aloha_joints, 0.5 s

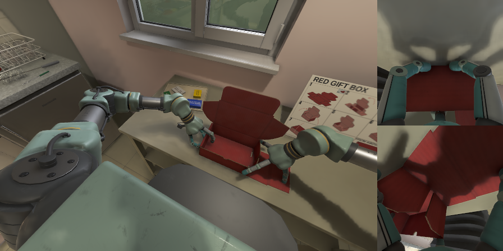R joints 82 42 -104 107 -108 69 21, 434 -132 29, -9 31 -95, -93 -37 -4, 142, tips 0 -109 127, 95 55 129, -95 55 129. L joints 61 50 -83 107 -107 59 63, 445 129 18, 3 -58 -82, 86 43 -27, 50, tips 0 30 142, 24 -16 143, -36 -21 144. Torso joints 368. Base. Head 27 52. Camera 89 35 596, 55 29 -78, 46 -89 0
[1.059, 0.877, -1.449, 1.862, -1.861, 1.037, 1.101, 0.35, 0.000, 0.030, 0.142, 0.024, -0.016, 0.143, -0.036, -0.021, 0.144, 1.423, 0.732, -1.822, 1.872, -1.888, 1.202, 0.372, 1.00, 0.000, -0.109, 0.127, 0.095, 0.055, 0.129, -0.095, 0.055, 0.129, 0.368, 0.000, 0.000, 0.000, 0.479, 0.901]

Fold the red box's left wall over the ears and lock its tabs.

[1.213, 0.804, -1.549, 1.924, -2.059, 1.258, 1.281, 0.73, 0.000, 0.059, 0.144, 0.054, -0.031, 0.146, -0.042, -0.025, 0.146, 1.394, 0.750, -1.807, 1.866, -1.867, 1.163, 0.345, 1.00, 0.000, -0.109, 0.126, 0.089, 0.051, 0.134, -0.096, 0.055, 0.129, 0.367, 0.000, 0.000, 0.000, 0.479, 0.901]
